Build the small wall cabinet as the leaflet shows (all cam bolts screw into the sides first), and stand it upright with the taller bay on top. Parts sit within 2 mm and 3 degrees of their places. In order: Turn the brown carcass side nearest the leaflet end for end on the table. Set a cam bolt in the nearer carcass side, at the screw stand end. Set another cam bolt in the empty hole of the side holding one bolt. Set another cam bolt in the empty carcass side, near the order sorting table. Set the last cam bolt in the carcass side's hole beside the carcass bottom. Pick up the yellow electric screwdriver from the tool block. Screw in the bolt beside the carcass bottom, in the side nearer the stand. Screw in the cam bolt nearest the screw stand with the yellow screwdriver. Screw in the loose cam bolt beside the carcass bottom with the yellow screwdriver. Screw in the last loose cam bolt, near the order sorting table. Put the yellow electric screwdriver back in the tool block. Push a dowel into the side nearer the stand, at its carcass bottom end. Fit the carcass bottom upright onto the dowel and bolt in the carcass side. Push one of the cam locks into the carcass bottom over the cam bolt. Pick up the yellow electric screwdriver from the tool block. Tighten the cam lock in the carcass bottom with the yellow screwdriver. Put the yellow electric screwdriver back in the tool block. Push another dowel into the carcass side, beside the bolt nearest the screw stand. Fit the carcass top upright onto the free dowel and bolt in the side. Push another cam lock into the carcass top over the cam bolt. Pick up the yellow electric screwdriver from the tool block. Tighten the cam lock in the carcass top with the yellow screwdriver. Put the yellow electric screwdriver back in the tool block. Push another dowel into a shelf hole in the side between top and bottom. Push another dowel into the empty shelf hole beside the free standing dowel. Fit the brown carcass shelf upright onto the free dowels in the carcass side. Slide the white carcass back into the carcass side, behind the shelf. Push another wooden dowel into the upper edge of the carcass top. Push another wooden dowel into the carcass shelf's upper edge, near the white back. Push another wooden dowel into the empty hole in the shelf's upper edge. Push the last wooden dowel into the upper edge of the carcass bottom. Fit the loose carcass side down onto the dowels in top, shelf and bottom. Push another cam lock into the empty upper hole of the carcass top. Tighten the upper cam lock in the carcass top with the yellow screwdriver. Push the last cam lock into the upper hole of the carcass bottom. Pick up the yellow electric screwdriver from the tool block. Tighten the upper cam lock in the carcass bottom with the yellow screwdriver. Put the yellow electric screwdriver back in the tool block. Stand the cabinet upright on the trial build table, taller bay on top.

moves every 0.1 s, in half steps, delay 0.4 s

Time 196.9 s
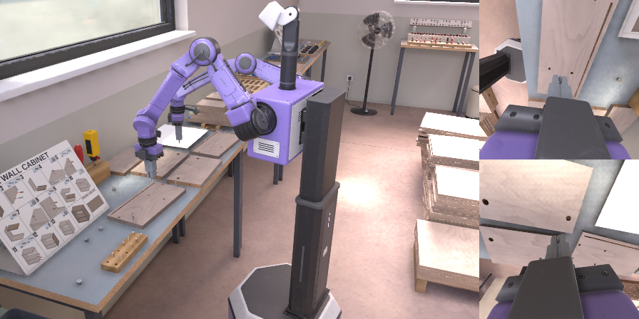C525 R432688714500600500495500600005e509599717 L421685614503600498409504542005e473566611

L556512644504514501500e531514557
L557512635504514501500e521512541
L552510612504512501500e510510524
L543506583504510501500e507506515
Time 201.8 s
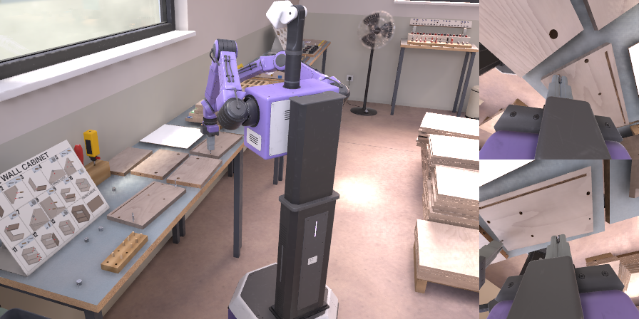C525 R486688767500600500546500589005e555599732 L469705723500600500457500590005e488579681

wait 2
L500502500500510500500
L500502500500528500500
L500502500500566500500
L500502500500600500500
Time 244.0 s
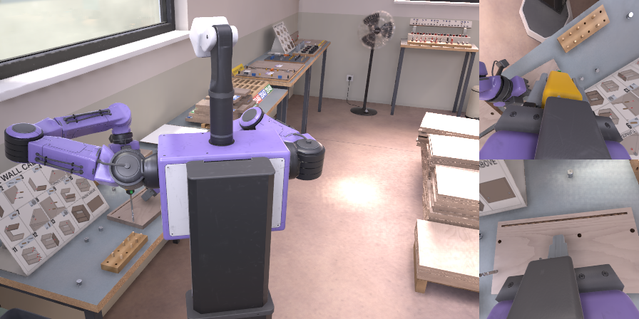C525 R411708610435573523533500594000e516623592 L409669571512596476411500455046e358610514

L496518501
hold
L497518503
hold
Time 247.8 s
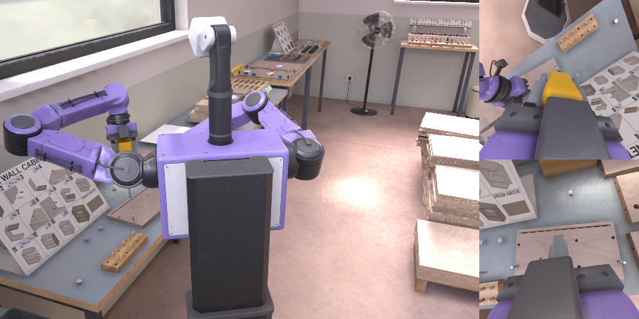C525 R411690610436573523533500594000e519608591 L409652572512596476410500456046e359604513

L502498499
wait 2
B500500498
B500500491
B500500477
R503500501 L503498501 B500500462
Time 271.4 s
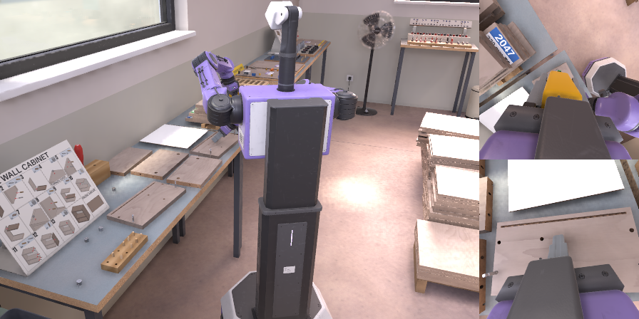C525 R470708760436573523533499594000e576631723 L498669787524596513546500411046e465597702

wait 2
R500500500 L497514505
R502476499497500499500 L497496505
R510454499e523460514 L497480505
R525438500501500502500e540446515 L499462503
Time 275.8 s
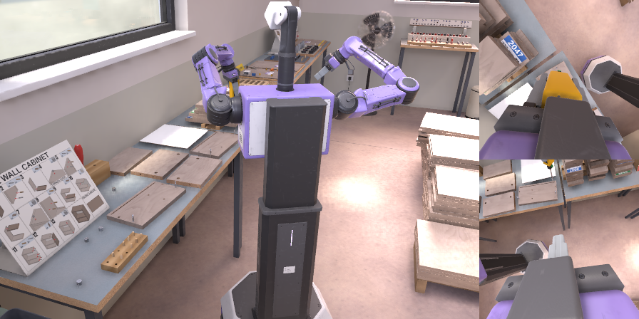C525 R595623755436573523533500594000e674616679 L498653787525596511544499410046e466591699

B500500526
B500500539
B500500550
R496498499 L495498497 B500500560
R496498499 B500500568
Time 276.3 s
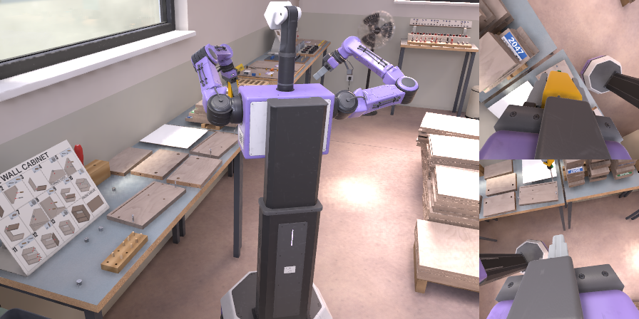C525 R591623756435573521530500595000e672617683 L493653786524596512547500411046e464591697

L497496497 B500500574
B500500578
B500500581
R499500498 B500500581
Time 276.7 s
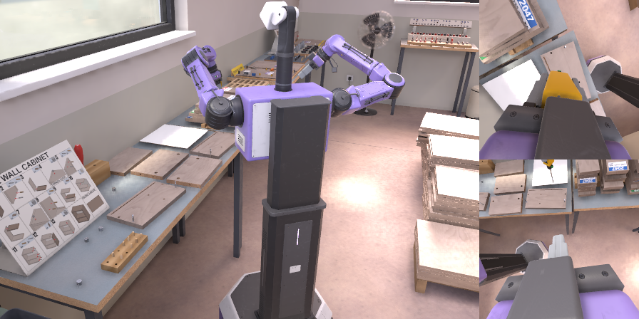C525 R573623761433573511516500599000e666616697 L471653777522596515558499419046e457591687

B500500578
B500500573
B500500566
B500500558
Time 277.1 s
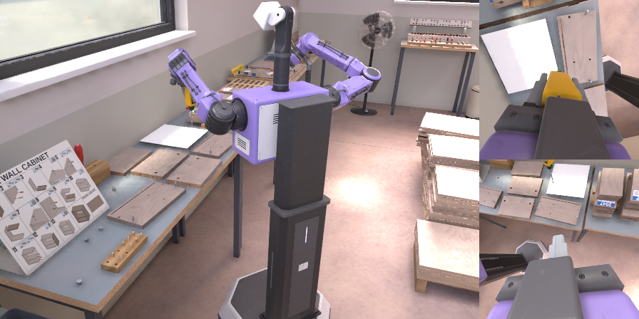C525 R542623763432573496494500600000e648616722 L440653756518596520575499434046e446591665

B500500547
R504500501 B500500536
L503496501 B500500523
L505496503 B500500511
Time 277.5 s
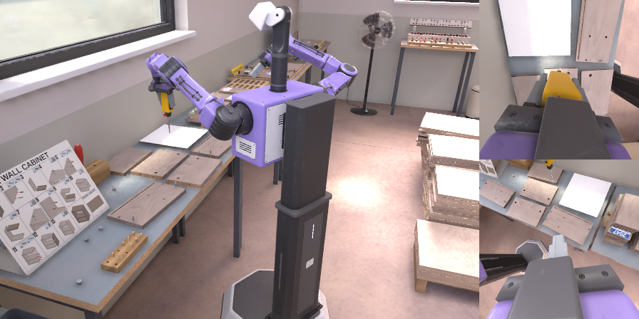C525 R515623759434573482474500596000e626616741 L417653731514596523587499451046e441591643

R506498500 L506498505
hold
hold
hold
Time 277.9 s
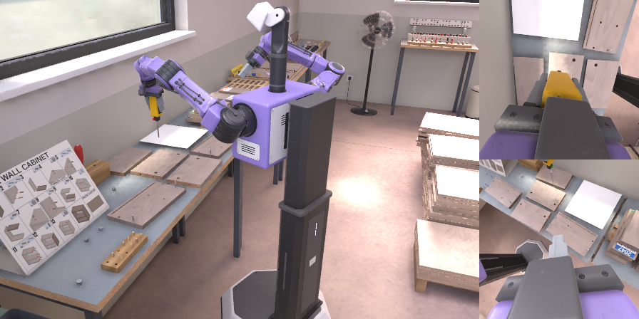C525 R503623756436573476464500593000e613616749 L408653718512596525591499459046e440591631

hold
L479498479500484500500
L455500458500464500500
L426500433500444500500
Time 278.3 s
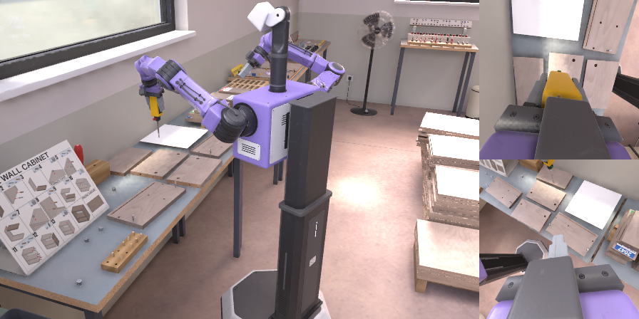C525 R504623756436573476465500594000e613617749 L408653719512596524591499459046e441592631

L411502417500432500500
L402504409500426500500
L399504406500422500500
L399504406498422501500
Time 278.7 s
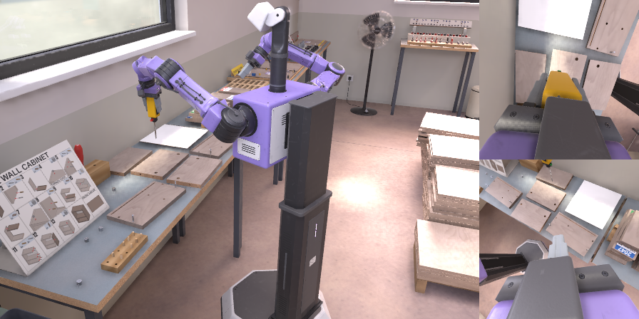C525 R504623756436573476465500594000e613617749 L404654715508596526596499471046e440590629

L399502406498422501500
L400504404498422501500
L400504402500420500500
L400504402501420502500
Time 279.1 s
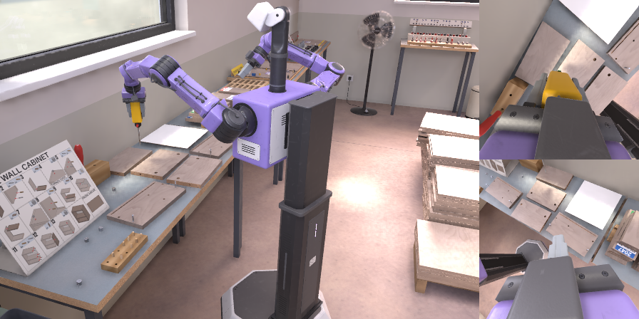C525 R503623756436573476465500594000e613617749 L387655699497596527599499515046e438585620

L400502404499422503500
L406502408498426501500
L412502414498432501500
L428502431498444501500
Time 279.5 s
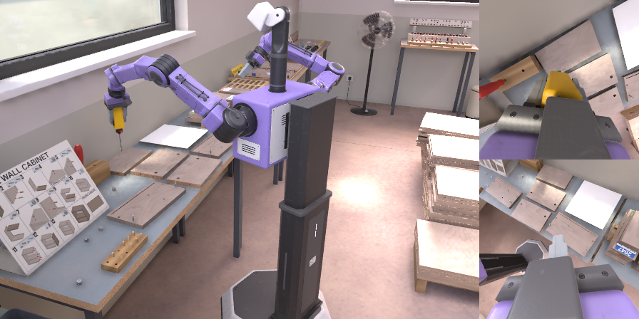C525 R503623756436573476465500594000e613617749 L367656680484596521577499564046e437584615

L446502448501456502500
L471500469501474502500
L489498485
hold
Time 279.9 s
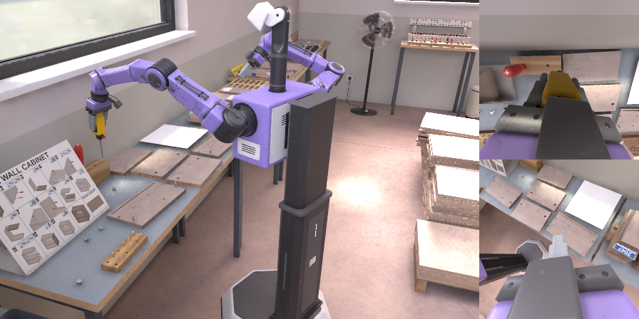C525 R503623756436573476465500594000e613617749 L353657666477597513547499588046e436587615

hold
hold
L503510501498500501500
L503522501
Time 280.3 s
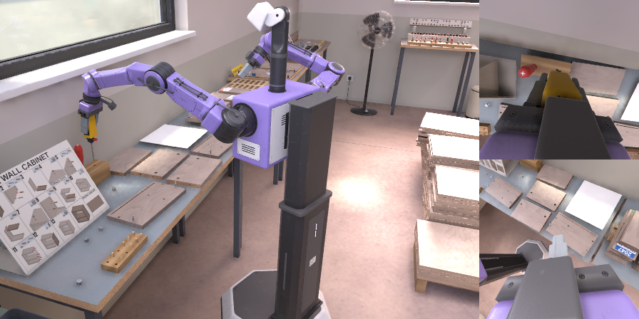C525 R503623756436573476465500594000e613617749 L347657661475596509533500594046e434590616

L504526501
L502520499
L502512499
L502510499
L502510499
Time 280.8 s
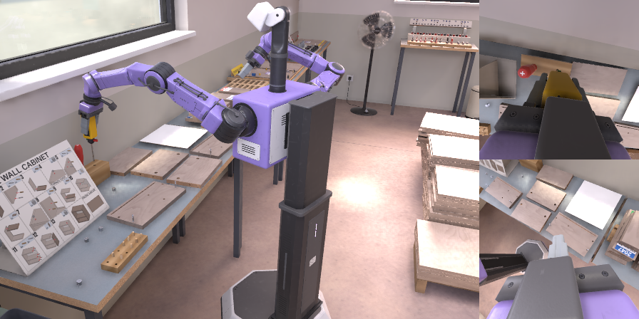C525 R503623756436573476465500594000e613617749 L347660661474596508533501594046e434591616

L502510499
hold
hold
hold
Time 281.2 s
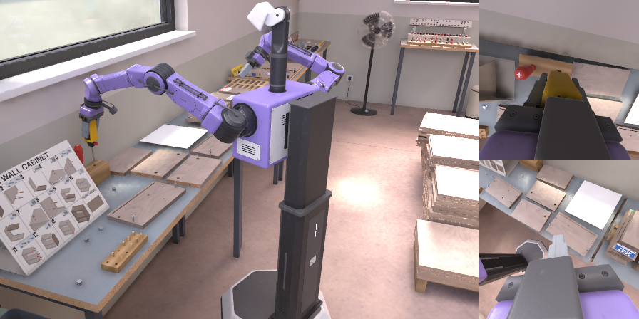C525 R503623756436573476465500594000e613617749 L347662661474596508533501594046e433591617

hold
hold
L502514499
L502532499
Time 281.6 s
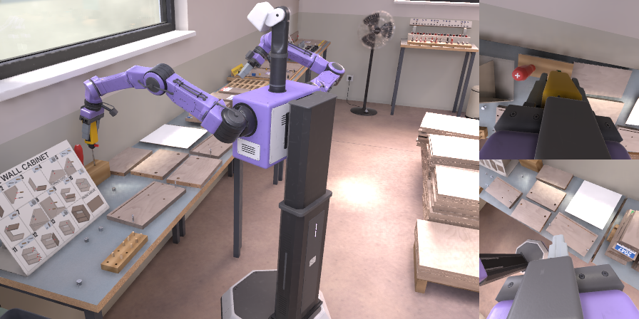C525 R503623756436573476465500594000e613617749 L348664661475596508533501594046e433592617

L502548499e489518499
L500550500
L502544499
L502538499
L502528499
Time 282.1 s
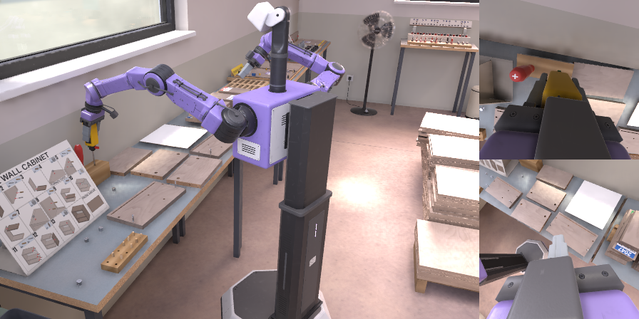C525 R504623756436573476465500594000e613617749 L348668661474596508533501594046e433592617

L502524499500500500516
hold
L502504499
L502502499
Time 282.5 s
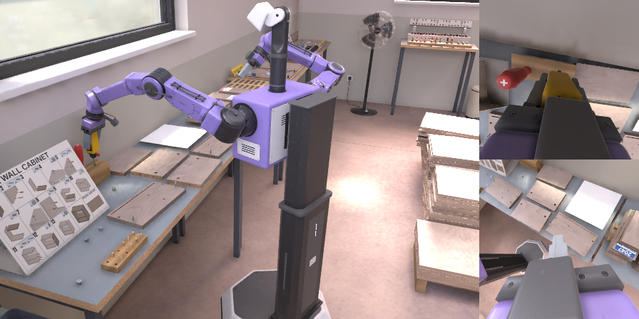C525 R503623756436573476465500594000e613617749 L347676661474596508533500594046e431596617

hold
hold
hold
hold
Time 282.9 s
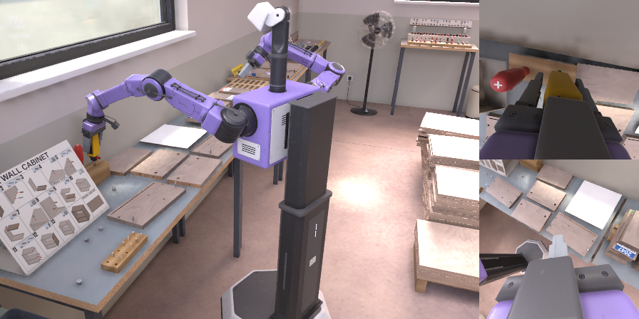C525 R504623756436573476465500594000e613617749 L348678661474596508533500594062e431597617

L510468497500500500506
L517436495
L523404493
L529396487
L536394474501492496500
